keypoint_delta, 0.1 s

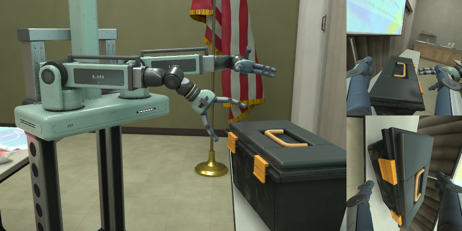R 191 306 1201, 78 63 1, 62 -77 12, 126, tips 0 -75 145, 12 74 146, -12 75 146. L 317 148 1368, 16 7 -99, -98 -11 -16, 126, tips 0 75 145, 12 -74 147, -12 -74 147. Camera 578, 0 23 97, 100 1 0

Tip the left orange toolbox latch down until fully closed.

R491450502497502498500505500t500500500i500500500m500499500 L500500500
